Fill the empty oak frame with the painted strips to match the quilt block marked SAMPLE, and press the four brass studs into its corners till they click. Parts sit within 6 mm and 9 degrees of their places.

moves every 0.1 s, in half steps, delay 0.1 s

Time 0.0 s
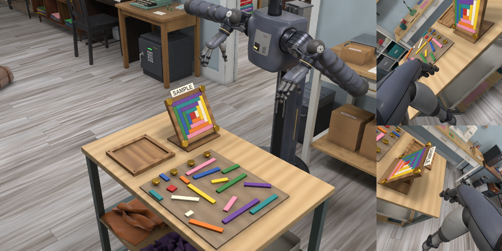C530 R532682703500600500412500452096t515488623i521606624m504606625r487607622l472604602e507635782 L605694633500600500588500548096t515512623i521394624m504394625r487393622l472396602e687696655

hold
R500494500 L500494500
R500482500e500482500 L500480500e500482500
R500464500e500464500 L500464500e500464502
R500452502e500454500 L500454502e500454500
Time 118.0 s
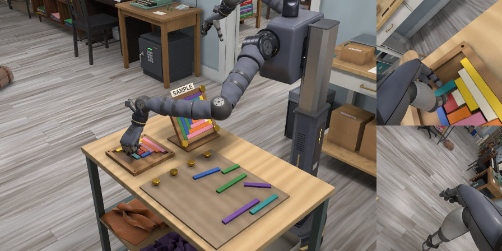C530 R530664744500600500424500566096t515488623i521606624m504606625r487607622l472604602e595618795 L440742603515598513573480565009t515470624i515436625m507456567r490459560l478460554e529685591

L512500508m500501504r500502503
L520502516r500502503l500500502
L518500516i500499500m499500502r500501503
L510500510m499500502l500500502
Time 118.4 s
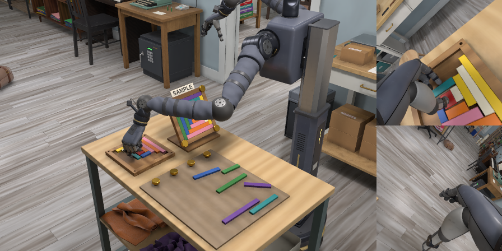C530 R530664744500600500424500566096t515488623i521606624m504606625r487607622l472604602e595618795 L442742604515598513573480565017t515476624i515430625m507457571r490461563l478460556e531686591

L500498500m500500502
L496492494m500499502r500499501
L500468492500502500500r500499502l501501502
L514446490500508500500
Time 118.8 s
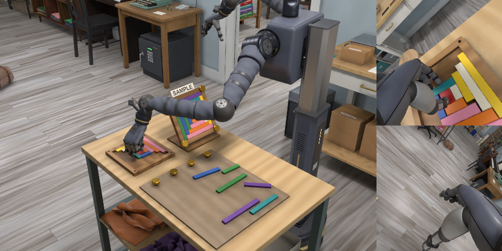C530 R530664744500600500424500566096t515488623i521606624m504606625r487607622l472604602e595618795 L443741604515598513573480565018t515476624i515429626m506457573r490460565l478460558e532686590

L545448473498526502500m500500501
L575462452498544504500
L593480438498552506500
L601492436498554506500e625512469
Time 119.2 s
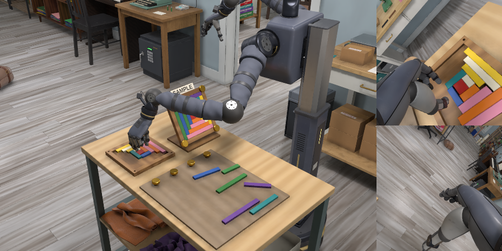C530 R530664744500600500424500565096t515488623i521606624m504606625r487607622l472604602e595618795 L451731599515598509584482551018t515476624i515429626m506457574r490460566l479461560e543686584

L603500440498554506500
L605500448498552506500e620520500
L607502454498552506500e611542524
L609504460500554506500e601538532
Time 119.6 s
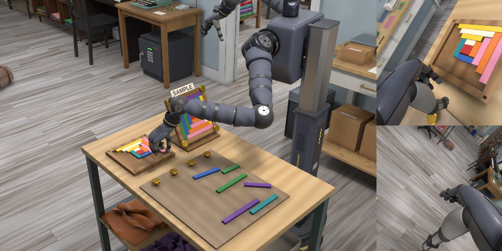C530 R531664744500600500424500565096t515488623i521606624m504606625r487607622l472604602e595618795 L477730584512599501599488509018t515476624i515429626m506457574r490460566l479461560e577693582

L611504468500554506500e591530536
L613502472500554506500e581526540
L616504478502554504500e571520539
L616506484502554504500e567506531
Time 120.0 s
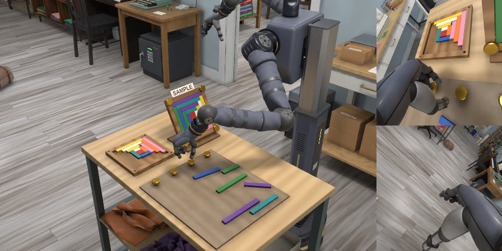C530 R531664744500600500424500566096t515488623i521606624m504606625r487607622l472604602e595617795 L498731577507600498596492474018t515476624i515429626m506457574r490460566l479461560e592697589

L616506490502554504500e559508533
L618506494504554504500e555500529
L614512500504554504500e554486521
L606520500504550502500e548480517
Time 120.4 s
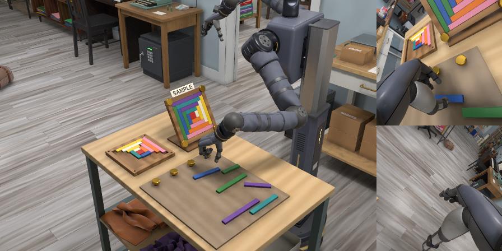C530 R531664744500600500424500565096t515488623i521606624m504606625r487607622l472604602e595618795 L527732575501600498576498435018t515476624i515429626m506457574r490460566l479461560e609698598

L574534500504538500500
L536544501504526500500
L510532502502514498500
L500512502
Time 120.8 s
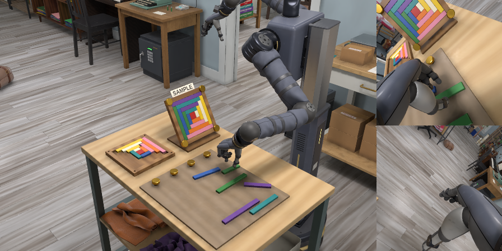C530 R531664744500600500424500566096t515488623i521606624m504606625r487607622l472604602e595617795 L540739575499600500557501418018t515476624i515429626m506457574r490460566l479461560e613697600

L500502500
hold
L502502500t500496500i500505500
L500512500t500495500i500506500
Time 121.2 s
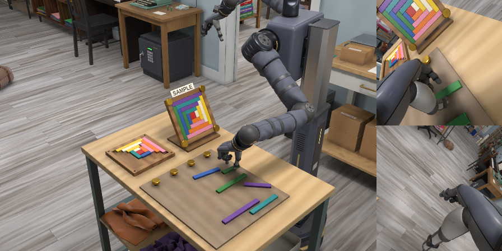C530 R531664744500600500424500566096t515488623i521606624m504606625r487607622l472604602e595617795 L540740575500600500556500417018t515476624i515429626m506457574r490460566l479461560e613697600

L500522498i500506500
L500520498t500496500i500505500
L502512500500498500500t500499500i500502500
Lt501496499i501505498m500500499r500500499l500500499
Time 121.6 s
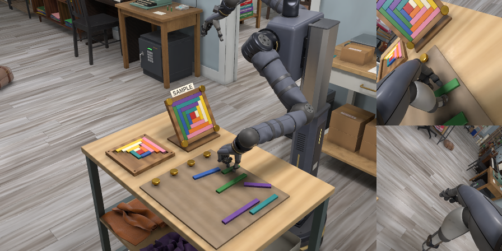C530 R530664744500600500424500565096t515488623i521606624m504606625r487607622l472604602e595617795 L540743575500600500556500417009t515471624i515436626m506457574r490460566l479461560e612698600

L502504500t501495499i501507498m500500497r500500497l500500497
hold
Lm500500497r500500497l501500497
Li500503499m500500497r500500497
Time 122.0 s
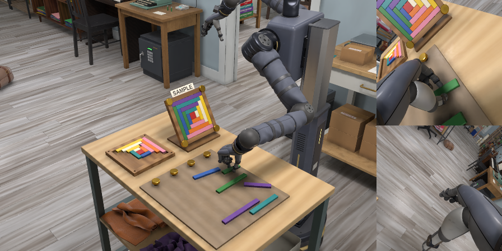C530 R531664744500600500424500566096t515488623i521606624m504606625r487607622l472604602e595617795 L541743575500600500557500418006t515469624i516440625m507457572r490460564l479461557e612698600

L498498500m500500497r500500497l500499498
L492472500t500496499m500500497
L480446496t500495499r499499498l500499499
L446446489502498502500
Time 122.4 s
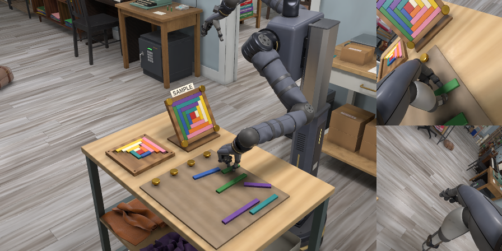C530 R531664744500600500424500565096t515488623i521606624m504606625r487607622l472604602e595618795 L540741575500600500557500418006t515469624i516440625m507457568r491460561l479460555e612698600

L410462484506496504500
L388482486506496504500
L380496490506496504500
L380498496506496506500
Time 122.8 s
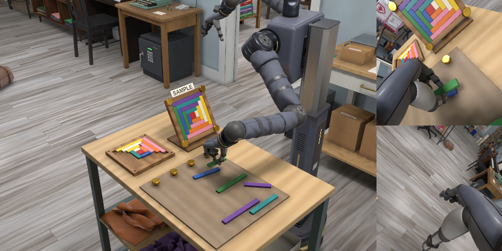C530 R531664744500600500424500566096t515488623i521606624m504606625r487607622l472604602e595617795 L523733572498600503559504419005t515468624i516439625m507457567r490459560l479459554e599696591

L384496508504496506500
L386496522504496506500
L387496532504496506500
L389496544504496504500
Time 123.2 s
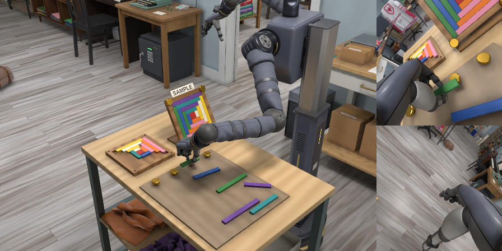C530 R531664744500600500424500565096t515488623i521606624m504606625r487607622l472604602e595617795 L496732574495600508561509421005t515468624i516439625m507457567r490459560l479459554e579697586

L395496552504496504500
L401496560506494506500
L407498568506494506500
L414506574504496506500
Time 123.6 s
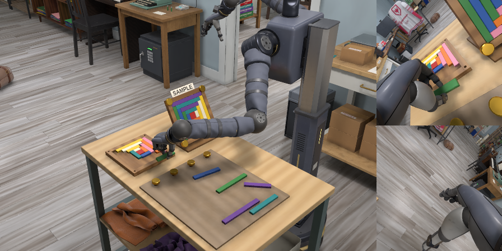C530 R530664744500600500424500566096t515488623i521606624m504606625r487607622l472604602e595617795 L473732585492599511563514424005t515468624i516439625m507457567r490459560l479459554e561698587

L423518570504496506500
L451538547504496506500
L478548522
L496534508
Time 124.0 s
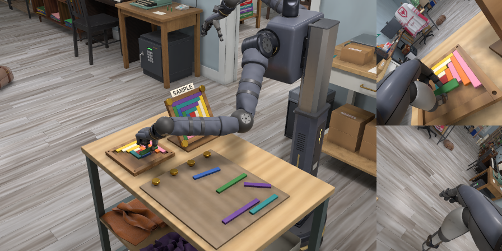C530 R530664744500600500424500566096t515488623i521606624m504606625r487607622l472604602e595617795 L456736599488598514564519426005t515468624i516439625m507457567r490459560l479459554e550701592

L502512502
hold
hold
L500500500
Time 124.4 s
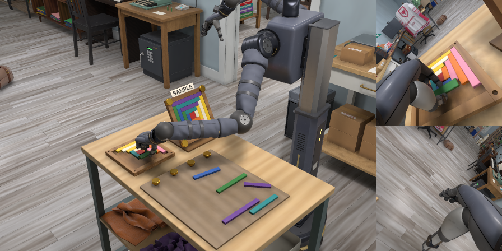C530 R531664744500600500424500565096t515488623i521606624m504606625r487607622l472604602e595617795 L456740600487598515565520426005t515468624i516439625m507457567r490459560l479459554e550702594

hold
L500502500t500498500i500502500
L502508500502498500500t501500500i500501500
L502510500t500501500i500499500
Lt500503500i500497500
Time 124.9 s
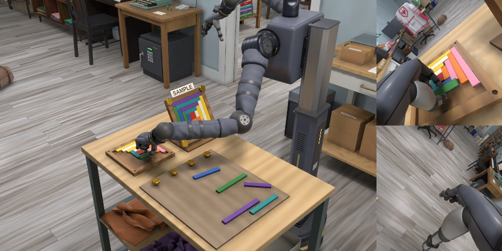C530 R531664744500600500424500565096t515488623i521606624m504606625r487607622l472604602e595617795 L456742600487598515565520427006t515469624i515439625m507457567r490459560l479459554e550703594

L502500498t500504500i500496500
Lt500506500i500494500m500500502r500500502l500500501
L496500504i500495500r500501503l500501503
L488502514t500503500i500496500m500500502l500501504
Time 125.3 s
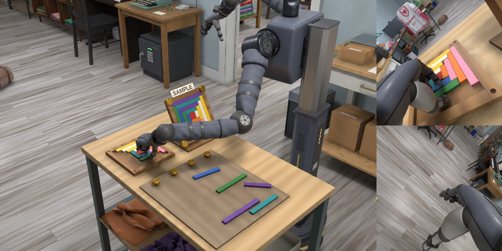C530 R531664744500600500424500566096t515488623i521606624m504606625r487607622l472604602e595617795 L456742600487598515565520427013t515473624i516434625m507457568r490459560l478459554e551703594

L486502516m500500502r500500502l501501503
L490500512m500500505r500500502l500500502
L496498504500498500500r500500502
L504496496r500500502l500500501
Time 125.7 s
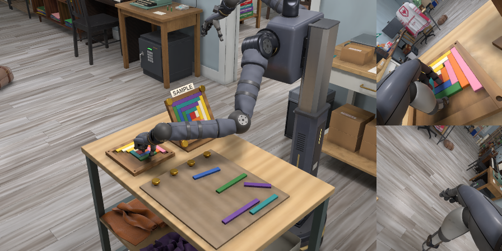C530 R530664744500600500424500566096t515488623i521606624m504606625r487607622l472604602e595617795 L453742603487598515565520427018t515476624i516430625m507457573r490460564l478461559e549703595

L510482492500498500500
L512454490500496500500
L530444477498482500500
L557454457498462498500
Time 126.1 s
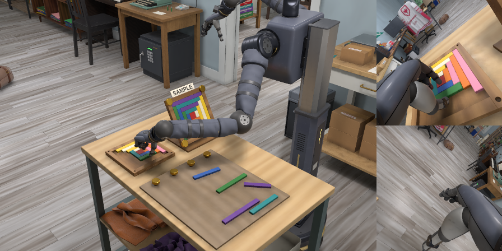C530 R530664744500600500424500565096t515488623i521606624m504606625r487607622l472604602e595617795 L455737601487598515567520428018t515476624i516430625m507457574r490460566l478461559e551703594

L579472442498448496500
L585486436498444494500
L587496436498444494500
L585502438498444494500
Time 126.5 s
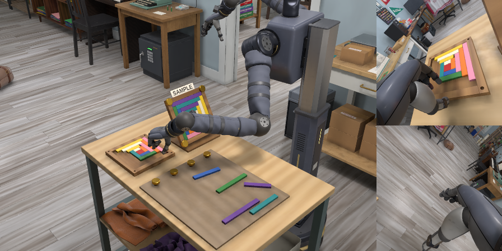C530 R531664744500600500424500565096t515488623i521606624m504606625r487607622l472604602e595617795 L472730587485599507590516460018t515476624i516430625m507457574r490460566l478461559e576706593

L587502442498444494500
L591502444500444496500
L593502446500444496500
L595502448500444494500
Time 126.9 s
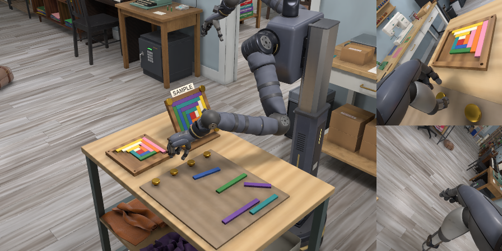C530 R530664744500600500424500566096t515488623i521606624m504606625r487607622l472604602e595617795 L489730576486599501599514496018t515476624i516430625m507457574r490460566l478461559e591708599

L593502452502444494500
L595504454502444494500e549512549
L597504456502444494500e543514551
L597502460502444494500e535514551
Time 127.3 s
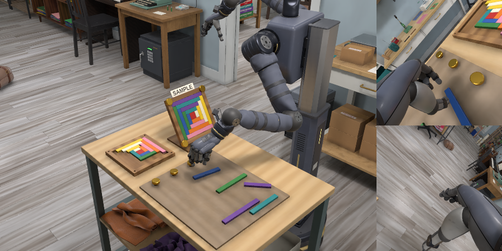C530 R531664744500600500424500566096t515488623i521606624m504606625r487607622l472604602e595618795 L511731565491600497592510538018t515476624i516430625m507457574r490460566l478461559e605710609

L599502462502444494500e509528562
L599502466504446494500e480546574
L599504470504446496500e458550573
L599504472504444496500e447546565
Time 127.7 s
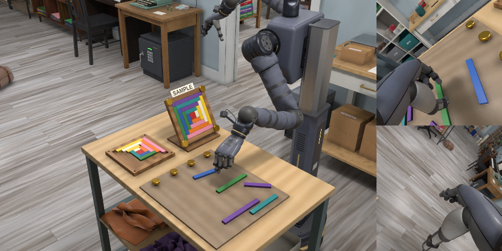C530 R531664744500600500424500566096t515488623i521606624m504606625r487607622l472604602e595618795 L536731555496600496564506577018t515476624i516430625m507457574r490460566l478461559e605719627

L603508474506444496500e437540555
L601514474506444496500e427536546
L582528480504452496500e423530538
L550544489504466498500e421524536
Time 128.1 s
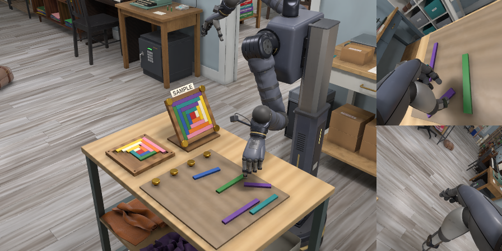C530 R531664744500600500424500566096t515488623i521606624m504606625r487607622l472604602e595618795 L558733550499600499526502596018t515476624i516430625m507457574r490460566l478461559e591727638

L522540494502482498500e437516525
L504520498500494498500
L498504500500498498500
hold
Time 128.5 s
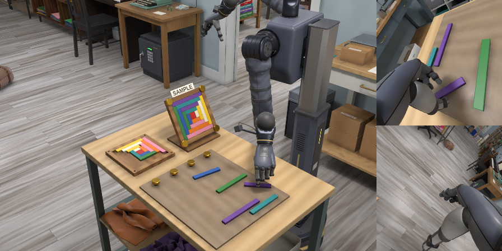C530 R530664744500600500424500565096t515488623i521606624m504606625r487607622l472604602e595618795 L563740549500600500514500599018t515476624i516430625m507457574r490460566l478461559e583729641

hold
L500512498t500495500i499503500e482502506
L500524498e466504513
L500522500t500495500i500504500e474504513
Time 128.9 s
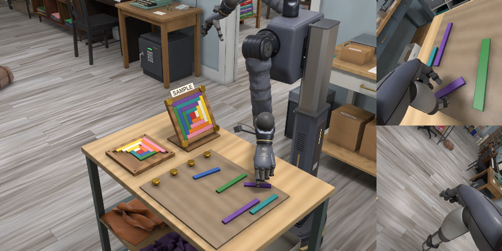C530 R531664744500600500424500566096t515488623i521606624m504606625r487607622l472604602e595618795 L563741549500600500514500599015t515474624i515432625m507457574r490460566l478461559e579729642

L500512500t500496500i500504500
Lt500497500i500504500
Lt500497500i500504500
L500504500t500496499i501503499m499500499
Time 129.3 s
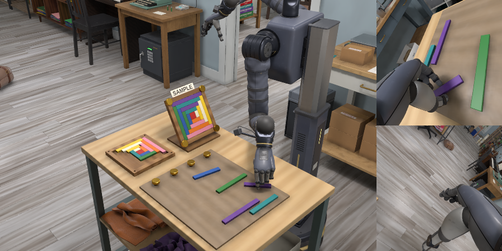C530 R531664744500600500424500566096t515488623i521606624m504606625r487607622l472604602e595618795 L563743549500600500514500599009t515471624i515435625m507457574r490460566l478461559e578729643

Lt500493499i501505499m500500497r500500497l501500498
hold
L498500498m500500497r500500497l501500497
L490476498500502500500i500504499m500500497r500500497
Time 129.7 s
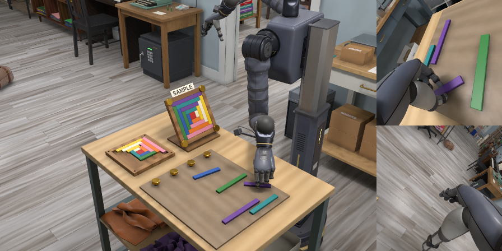C530 R531664744500600500424500566096t515488623i521606624m504606625r487607622l472604602e595618795 L563743549500600500514500599006t515468624i516438625m507457572r490460563l479461558e578730643

L474448501500506500500t500495499i500505499m500500497l500500498
L436446505502518500500m500500497r500499498l500499498
L400462510504528500500i501504499
L382478512504534498500t501497499i501503499
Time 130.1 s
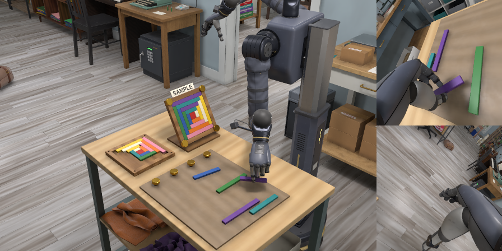C530 R531664744500600500424500565096t515488623i521606624m504606625r487607622l472604602e595618795 L556735549500600501520499598005t515467625i515438625m507456568r490460561l479460555e576729638

L378490513504536498500i500502499m500500501r500499501
L378496513504534500500t501498499m500500502l500501501
L380498510504534500500i500502500m500500502r500500502l500501502
L378500513504534498500t500495499i501505499r500500501l500500501e463486461
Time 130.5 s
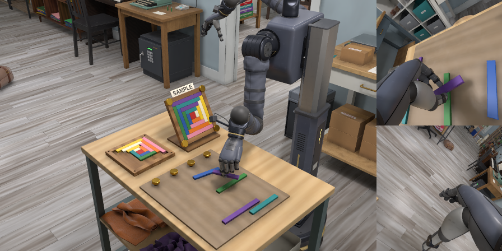C530 R531664744500600500424500565096t515488623i521606624m504606625r487607622l472604602e595618795 L527732552503600504548496588005t515468624i515438625m507456569r490459561l478460555e566727629

L382500512504534498500i501506499m500500499r500500499l501499499
L398498510504528500500
L420498508502522500500i500505499r500499498
L458498503502512500500t500497499i500503499r500500499
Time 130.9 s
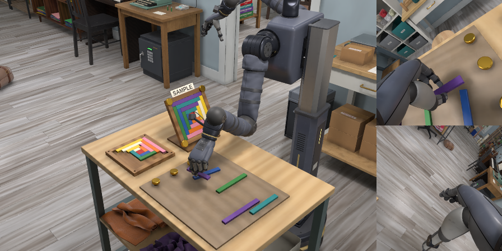C530 R530664744500600500424500565096t515488623i521606624m504606625r487607622l472604602e595618795 L505732554505600506565492576005t515467624i516438625m507457568r490459561l479460555e559724623

L488498500500504502500
Lt500498499i500502499m500500501r500500501l500501501
Lm500500502r500500502l500501502
hold
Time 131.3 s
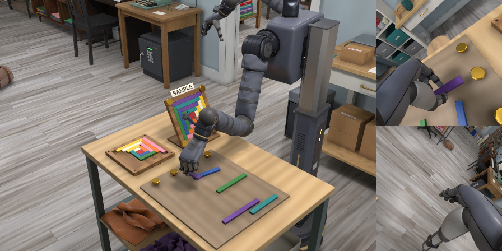C530 R531664744500600500424500566096t515488623i521606624m504606625r487607622l472604602e595618795 L499732555506600505569492572005t515468624i515438625m507457568r490459560l479460555e557723621

Lt500495499i501505499e470500521
Li501506499m500500499r500500499l500500499e439498539
L498500502t500495499m500499498r499500498l500499498e427494546
Le427488542
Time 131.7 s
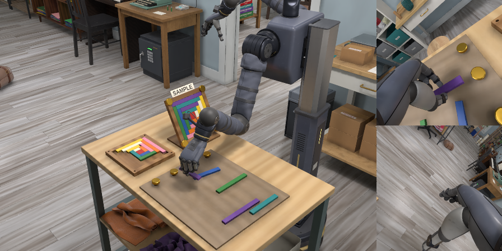C530 R531664744500600500424500566096t515488623i521606624m504606625r487607622l472604602e595618795 L499732555505600506569492572005t515468624i516439625m507457569r490459561l479460556e546722628

Lt500496499i500504499e427480540
L502500498t500497499i500503499e427474538
Li500502499m500501501r500500501l501501501e429470533
Lt500498500e429464531
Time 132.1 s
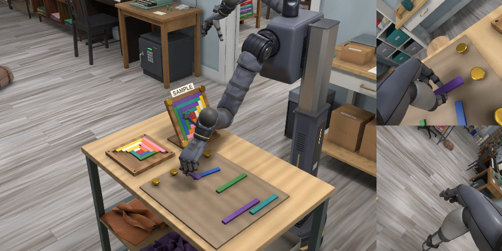C530 R531664744500600500424500566096t515488623i521606624m504606625r487607622l472604602e595617795 L499732555505600506569492572006t515468624i515439625m507456568r490459560l478459554e534719634

L500498500m499500502r500500502l501501502e431458527
Lt501495499i501505499r500500501l500500501e433452525
L500498500m500500499r500500499l500499499e434448521
Li501504499e436442519
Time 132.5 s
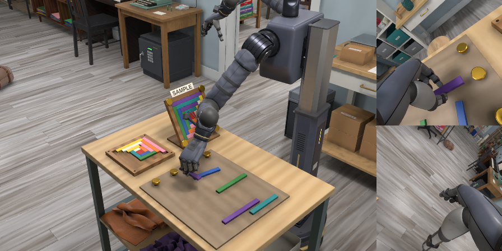C530 R531664744500600500424500565096t515488623i521606624m504606625r487607622l472604602e595618795 L500732555505600506569492572005t515468624i516439625m506456569r490459562l479460556e515707641

Lt500497499i500503499m500500499e440438515
L498500502i500502499m500500501l501500501e456448509
Lt500498500r500500501e480474504
Lt500497499i500503499m500500502
